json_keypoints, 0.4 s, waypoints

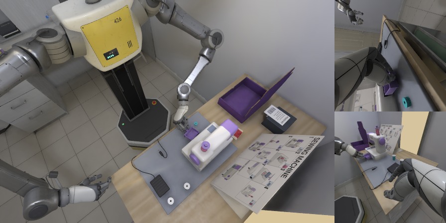R 517 -392 164, -35 48 -80, 81 59 -1, 17, tips 15 27 134, 16 74 135, 6 47 80, -11 43 71. L 539 80 39, 68 5 -73, -10 99 -3, 0, tips 17 -41 134, 17 -62 135, 7 -49 68, -11 -47 60. Base. Camera 805 -187 901, -44 26 -86, 62 78 -8
{"right": {"points": [559.1, -449.3, 260.5, 501.6, -402.9, 164.2, 531.5, -381.2, 163.9], "thumb": [14.7, 27.3, 134.1], "index": [16.2, 74.1, 135.1], "middle": [6.5, 46.7, 80.0], "ring": [-10.8, 43.5, 71.0]}, "left": {"points": [457.3, 74.1, 126.4, 538.4, 90.4, 38.9, 540.5, 70.5, 39.4], "thumb": [17.0, -40.7, 133.5], "index": [17.2, -62.1, 135.1], "middle": [7.2, -48.6, 67.9], "ring": [-10.6, -46.6, 60.5]}, "base": [0.0, 0.0, 0.000]}

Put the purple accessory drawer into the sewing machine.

{"right": {"points": [559.3, -449.2, 260.5, 501.8, -402.9, 164.2, 531.7, -381.2, 163.9], "thumb": [14.3, 27.3, 134.0], "index": [15.8, 74.3, 135.0], "middle": [6.3, 46.6, 79.5], "ring": [-10.8, 43.3, 70.7]}, "left": {"points": [481.8, 82.0, 147.6, 550.6, 93.2, 49.4, 551.9, 73.2, 50.1], "thumb": [20.0, -72.8, 118.3], "index": [24.1, -29.7, 118.1], "middle": [7.1, -48.6, 67.8], "ring": [-10.6, -46.0, 60.6]}, "base": [0.0, -0.1, 0.000]}
